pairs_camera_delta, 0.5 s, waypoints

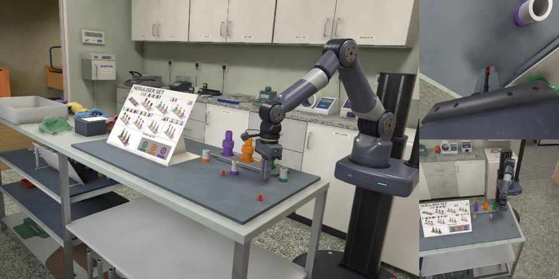R 195 126 1129, -6 97 24, -32 -25 91, 7. Base. Camera 421, 6 -97 -25

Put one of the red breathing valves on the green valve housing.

position x=+11 y=-90 z=+1 rotation rx=-0.1 ry=+1.3 rz=+0.4 grip=-7 | base forward=+0 left=+0 turn_left=+0.0
